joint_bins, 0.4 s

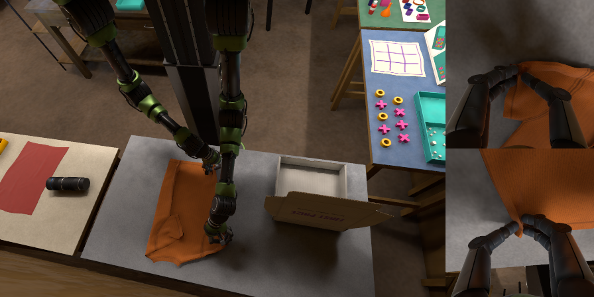R joints -56 -4 86 25 -52 136, 272 126 816, 0 -4 -100, 0 -100 4, 4, tips 0 -10 142, 12 11 144, -12 11 144. L joints 1 9 68 30 -47 99, 601 227 819, 25 24 -94, 54 -84 -7, 5, tips 0 11 143, 12 -11 145, -12 -12 144. Torso joints 763. Base. Camera 742 346 1943, -45 -15 -88, -15 98 -9

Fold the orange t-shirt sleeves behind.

128 128 128 128 128 128 0 128 139 123 128 119 124 128 119 124 128 128 128 128 128 128 0 128 118 124 128 137 125 128 137 125 128 128 128 128
